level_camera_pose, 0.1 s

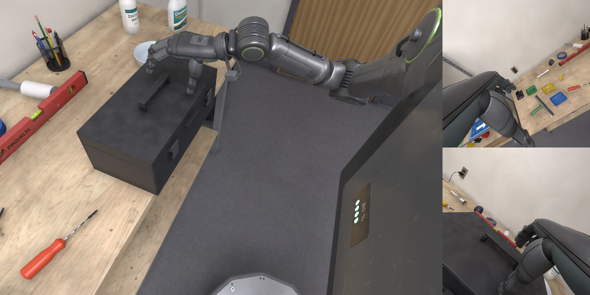R -90 488 599, -43 89 12, -88 -44 14, 98, tips 18 -8 148, 25 109 149, 5 107 149, -15 106 144, -33 115 126. L -258 79 -198, 0 100 0, 94 0 -35, 114, tips 18 13 147, 25 -124 148, 5 -124 149, -15 -125 145, -33 -123 122. Camera 1610, 8 79 60, 100 -10 0
R477622400457589512412456514098t500500500i500500500m500500500r500500500l500500500 L435520201500600500594500465114t500500500i500500500m500500500r500500500l500500500

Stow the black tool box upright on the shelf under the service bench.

R474622398454587515415451520080t500509500i500489500m500489500r500490500l500500501
